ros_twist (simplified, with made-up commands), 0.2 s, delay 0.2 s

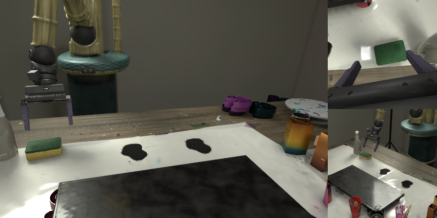R 555 -19 86, 52 15 -84, 27 -96 0, 110. Camera 1209 248 402, -92 13 -38, 12 99 4

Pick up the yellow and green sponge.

twist: {linear: {x: 0.022, y: -0.012, z: -0.120}, angular: {x: 0.02, y: -0.04, z: -0.01}}
gripper: {position: 0.110}
